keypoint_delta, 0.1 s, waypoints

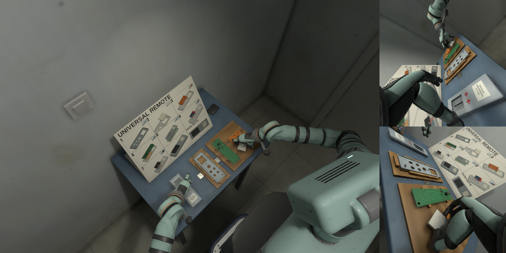R 216 1100 527, -1 100 0, -95 -1 32, 21, tips 14 16 91, 14 61 91, 5 37 59. L -58 1045 312, -13 95 28, -47 19 -86, 81, tips 13 10 103, 18 -89 104, 3 -89 105. Base. Camera 1126, -3 86 50, 100 3 0

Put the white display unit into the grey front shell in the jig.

R463475468447499541473490514t500503499i500495499m500500496 L500500499501502501500500501t500500500 B500500500
